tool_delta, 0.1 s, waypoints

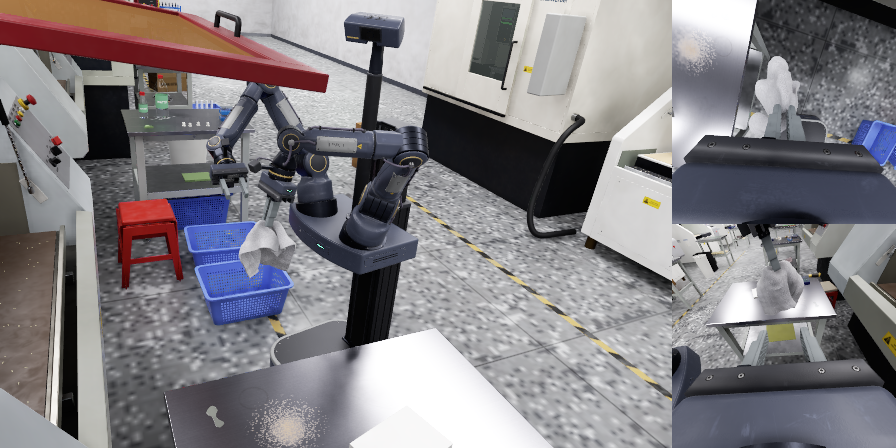R -248 595 1410, 41 34 -84, -90 0 -44, 46. L -129 575 1197, -21 97 -15, -59 0 81, 8. Camera 1686, 4 43 90, 100 -9 0

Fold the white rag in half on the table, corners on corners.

R500500501498499499500 L499500501500501499498
